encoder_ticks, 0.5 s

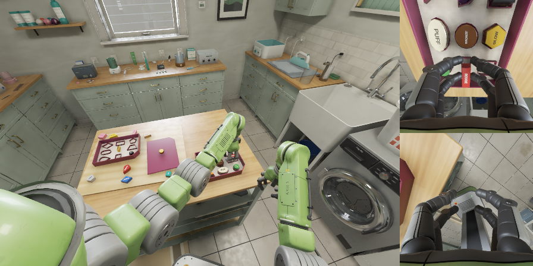R joints 0 -25 86 47 125 140 -119, 478 -226 87, 0 0 -100, -44 -90 0, 34, tips 18 -25 147, 18 25 147, -18 24 146, -18 -25 146. L joints -20 39 22 38 141 120 8, 632 -30 62, 2 -3 -100, 87 48 0, 12, tips 18 14 147, 18 -14 146, -18 -15 147, -18 15 147. Torso joints 771. Base. Head 15 45. Camera 113 -14 743, 68 20 -71, 26 -97 -2
2052,1768,3030,2586,3466,3643,700,34,18,-25,147,18,25,147,-18,24,146,-18,-25,146,1825,2493,2301,2482,3657,3415,2139,12,18,14,147,18,-14,146,-18,-15,147,-18,15,147,771,0,0,2048,2218,2560

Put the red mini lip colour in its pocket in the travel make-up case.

2052,1768,3030,2586,3466,3643,700,35,18,-25,147,18,26,147,-18,25,146,-18,-24,146,1825,2492,2289,2484,3667,3397,2148,12,18,14,147,18,-14,147,-18,-6,144,-18,6,143,771,0,0,2048,2218,2560
